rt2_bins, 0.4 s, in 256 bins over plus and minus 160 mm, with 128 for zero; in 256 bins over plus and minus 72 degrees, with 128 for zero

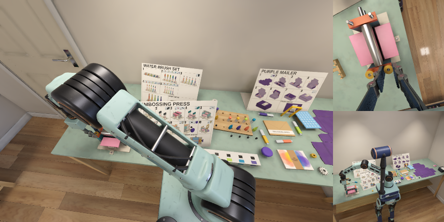R 267 569 134, 0 1 -100, -100 4 0, 23. Base. Head 6 53. Camera -7 143 755, 60 6 -80, 11 -99 0

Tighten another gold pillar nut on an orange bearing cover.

0 128 128 128 128 128 150 184 128 128 128 128 128
